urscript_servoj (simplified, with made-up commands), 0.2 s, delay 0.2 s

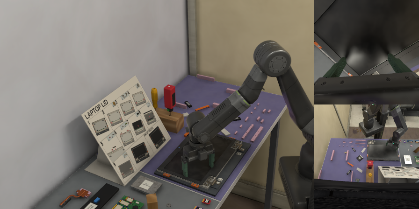R joints -102 40 89 0 51 74, 25 487 33, 0 0 -100, 46 -89 0, 110. Torso joints 428. Base. Camera -1283 527 1142, 85 7 -52, 4 -100 -7
servoj([-1.7734, 0.6896, 1.5610, 0.0057, 0.8899, 1.2887])
rq_move(1)
set_torso([0.428])
set_base([0.000, 0.000, 0.0000])

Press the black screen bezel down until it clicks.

servoj([-1.7341, 0.6444, 1.5787, 0.0079, 0.8930, 1.2481])
rq_move(0)
set_base([0.000, 0.000, 0.0002])
